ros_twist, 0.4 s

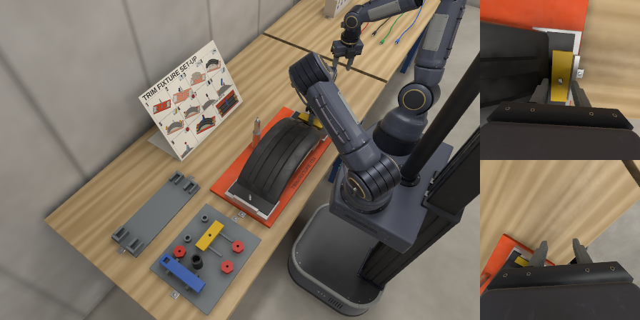R 380 -321 172, 0 0 -100, -72 -70 0, 50. L 371 -107 59, 0 0 -100, -1 -100 0, 46. Base. Camera 66 834 1046, 35 -48 -80, -81 -58 -1

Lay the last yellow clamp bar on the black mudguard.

right_twist: {linear: {x: 0.000, y: 0.000, z: 0.000}, angular: {x: 0.00, y: 0.00, z: 0.00}}
right_gripper: {position: 0.050}
left_twist: {linear: {x: 0.000, y: 0.000, z: 0.056}, angular: {x: 0.00, y: 0.00, z: 0.00}}
left_gripper: {position: 0.046}
cmd_vel: {linear: {x: 0.000, y: 0.000}, angular: {z: 0.000}}
